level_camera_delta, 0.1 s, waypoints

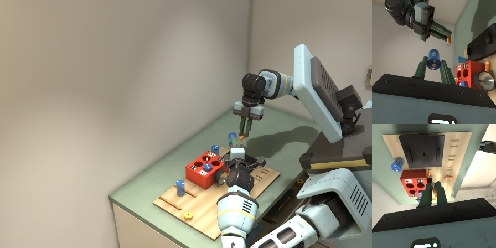R 207 962 1401, -17 94 -30, 88 1 -48, 12. L 152 926 1276, -1 0 100, -1 100 0, 32. Base. Camera 2031, -2 54 84, 100 3 0

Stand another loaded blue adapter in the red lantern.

R483482500500471500488 L500499500500500500468 B499501501
